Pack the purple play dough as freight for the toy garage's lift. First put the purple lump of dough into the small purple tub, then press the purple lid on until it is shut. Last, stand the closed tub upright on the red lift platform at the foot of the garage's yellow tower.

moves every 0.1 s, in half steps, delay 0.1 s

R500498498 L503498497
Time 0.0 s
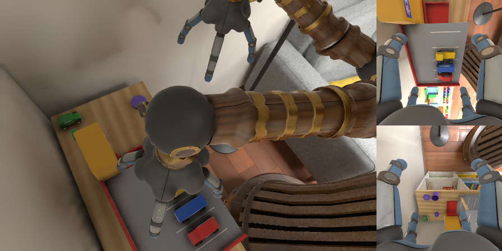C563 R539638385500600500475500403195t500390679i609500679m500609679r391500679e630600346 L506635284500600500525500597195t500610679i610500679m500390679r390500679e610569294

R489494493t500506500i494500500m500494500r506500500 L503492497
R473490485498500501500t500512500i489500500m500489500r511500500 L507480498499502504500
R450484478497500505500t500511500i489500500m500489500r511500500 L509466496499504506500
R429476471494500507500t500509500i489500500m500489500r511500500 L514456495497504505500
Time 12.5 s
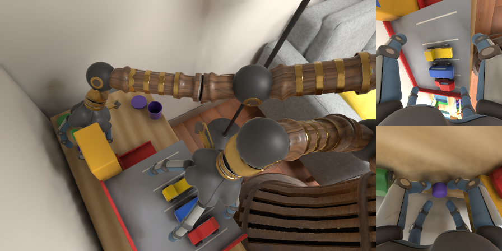C563 R434705329467585459516462409063t500458679i541500679m500541679r459500679e560628345 L520655281471595489538522590195t500610679i610500679m500390679r390500679e634631310

hold
hold
Rt500506500i495500500m500495500r505500500
Rt500512500i489500500m500489500r511500500
Rt500513500i488500500m500488500r512500500
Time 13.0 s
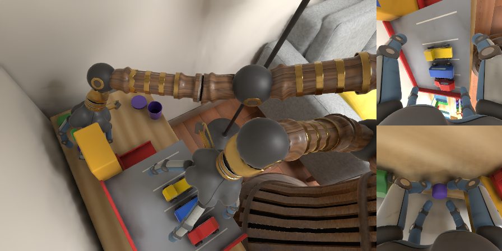C563 R434705329466585459516463409062t500459679i541500679m500541679r459500679e560628345 L520655281471595489538522590195t500610679i610500679m500390679r390500679e634631310

Rt500502499i497500499m500497499r503500499
Rt500505498i492500497m500492497r508500497
Rt500506498i492500497m500492497r508500497
hold
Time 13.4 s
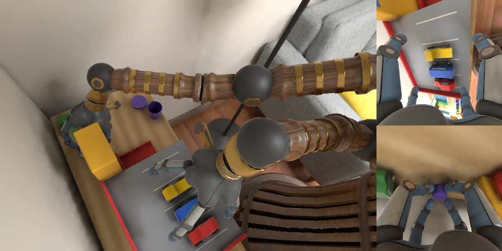C563 R434706329466585459516463409040t500470678i530500678m500530677r470500677e560628345 L520655281471595489538522590195t500610679i610500679m500390679r390500679e634631310

hold
Rt500504498
Ri494500498
hold
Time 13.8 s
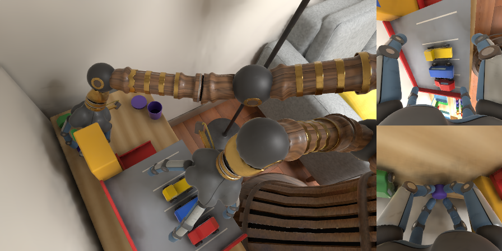C563 R434705329466585459516462409035t500472678i529500678m500527677r473500677e560628345 L520655281471595489538522590195t500610679i610500679m500390679r390500679e634631310

R503498497t500502499i497500499m500498499r502500499
Rt500500501i501500500m500501500r499500500
R501498496t500499500
R501500496t500498500i502500500m500502500r498500500
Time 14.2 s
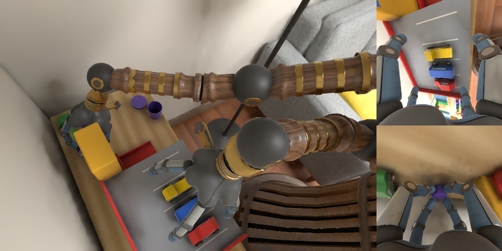C563 R434706329466585459516462409036t500472679i529501678m499528677r473501677e560627345 L520655281471595489538522590195t500610679i610500679m500390679r390500679e634631310

R501502494t500497500i503500500m500503500r497500500
R501504494t500496500i504500500m500504500r496500500
Ri503500500m501505500r496500500
R502500499i501500500r497500501
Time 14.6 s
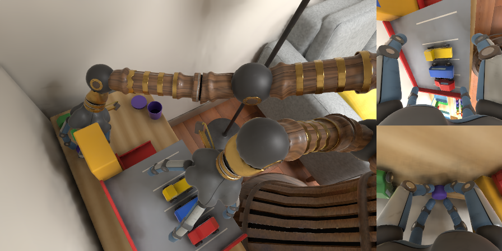C563 R433707328466585459516462409043t500468679i532501678m499531677r469501677e558625345 L520655281471595489538522590195t500610679i610500679m500390679r390500679e634631310

R504498499r499500500
Rt500498501m500499500
Rr501500500
Rt500503501i497499501m500499502r502499502
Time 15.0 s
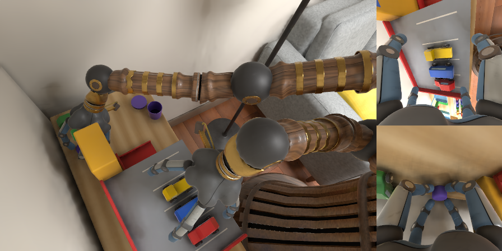C563 R433707328466585459516463409045t500468678i533501678m500533677r468501677e558625345 L520655281471595489538522590195t500610679i610500679m500390679r390500679e634631310

R504500499m500499502
R505502497i496500501m500498502r503499501
Ri498500499m500498499r502500499
Rt500502499i494500497m500493497r506500497
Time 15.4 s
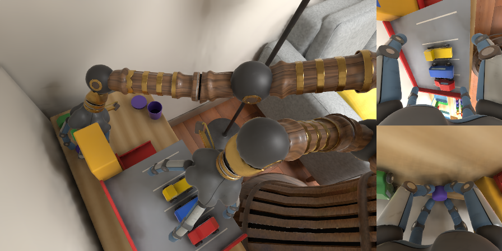C563 R433707328466585459516463409042t500471679i530500679m500533680r469500679e558624345 L520655281471595489538522590195t500610679i610500679m500390679r390500679e634631310

Rt500504498i493500496m500492496r508500496
R505500497
hold
Rt500502499i495499498m500494497r506501497
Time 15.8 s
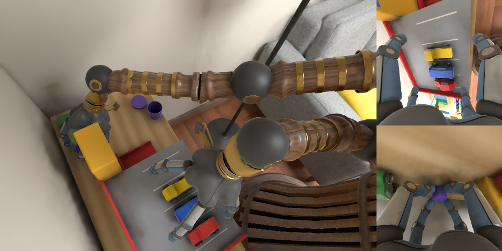C563 R432707328466585459516463409039t500472678i529501678m500531678r470500678e558624345 L520655281471595489538522590195t500610679i610500679m500390679r390500679e634631310

R509492506
R514480520
R525466533
R540460540
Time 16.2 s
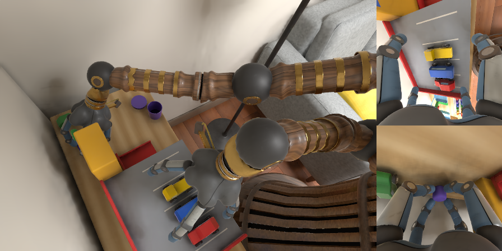C563 R435704332466585460516463409038t500472678i529500678m501530677r471500677e562631347 L520655281471595489538522590195t500610679i610500679m500390679r390500679e634630310

R551460543502500500500t500503499m499496499r504501499
R561458544502500499500
R571456546
R580460544501498496500
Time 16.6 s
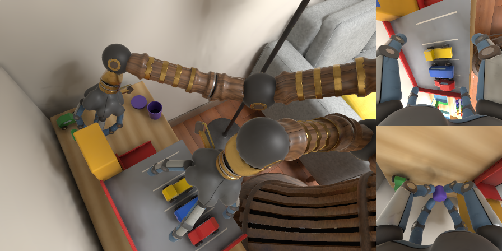C563 R448695343466586461515464408038t500472678i529500678m500530678r471500678e574646352 L520655281471595489538522590195t500610679i610500679m500390679r390500679e634630310

R585464539503498495500i495501498
R586466537
R586468537503498495500t500503498
R587474540503498495500i496500498
